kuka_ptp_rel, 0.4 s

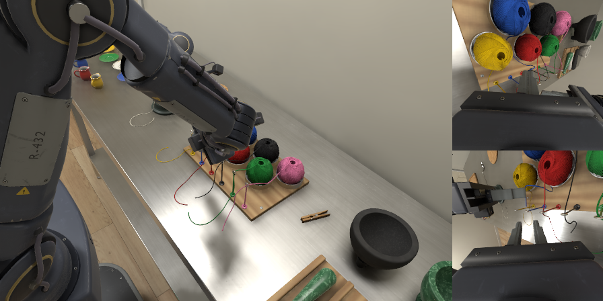R joints -24 33 -34 109 59 51 -43, 469 -83 128, 16 68 -72, -3 -72 -69, 23. L joints 6 55 29 82 -3 44 8, 539 -45 100, -2 -67 -74, -9 -74 67, 0. Torso joints 504. Camera 158 -535 609, 48 55 -68, 77 -64 3

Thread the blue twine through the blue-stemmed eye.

R: PTP_REL {A1 -0.15, A2 0.93, A3 0.32, A4 -0.11, A5 1.04, A6 -0.51, A7 -0.54}
L: PTP_REL {A1 -0.39, A2 -0.77, A3 0.06, A4 1.42, A5 0.19, A6 -0.89, A7 0.59}
